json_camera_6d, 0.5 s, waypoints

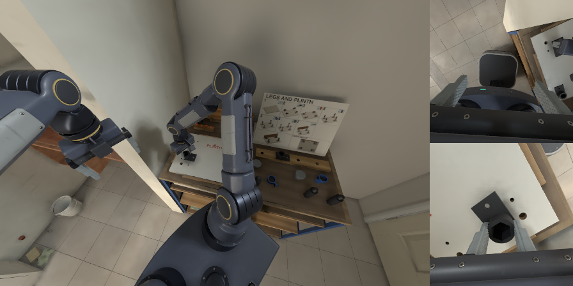R -156 61 775, 0 62 79, -69 57 -44, 38. L -284 52 415, 0 62 79, 69 -57 45, 110. Base. Head -46 52. Camera 726, 0 -61 -79
{"right": {"position": [-0.156, 0.061, 0.775], "rotation": [0.725, 0.540, -0.428, -0.689, 0.572, -0.445], "gripper": 0.038}, "left": {"position": [-0.284, 0.052, 0.415], "rotation": [-0.725, -0.543, 0.423, 0.689, -0.571, 0.446], "gripper": 0.110}, "base": [0.000, 0.000, 0.000], "head": [-0.811, 0.909]}

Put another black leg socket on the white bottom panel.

{"right": {"position": [-0.185, 0.089, 0.762], "rotation": [0.725, 0.547, -0.419, -0.689, 0.573, -0.443], "gripper": 0.031}, "left": {"position": [-0.284, 0.053, 0.415], "rotation": [-0.725, -0.544, 0.423, 0.689, -0.572, 0.446], "gripper": 0.110}, "base": [0.000, 0.000, 0.001], "head": [-0.810, 0.908]}
